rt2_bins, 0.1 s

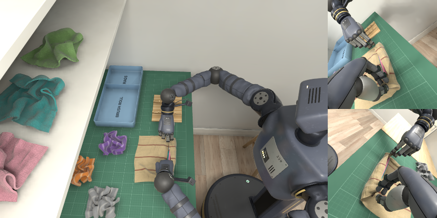R 472 -268 831, 0 2 -100, 17 99 2, 4, tips 15 37 124, 24 56 125, 6 56 125, -10 40 66, -22 39 60. L 506 -69 832, 0 -3 -100, 17 99 -3, 2, tips 15 -39 124, 24 -56 125, 6 -56 125, -10 -41 64, -21 -39 58. Base. Camera 581 355 1840, -8 -62 -78, -99 12 0

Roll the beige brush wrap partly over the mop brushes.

0 129 128 128 128 128 128 245 128 128 128 128 128 128 128 128 128 128 128 128 128 128 128 128 128 128 128 128 128 251 128 128 128 128 128 128 128 128 128 128 128 128 128 128 128 128 128 128
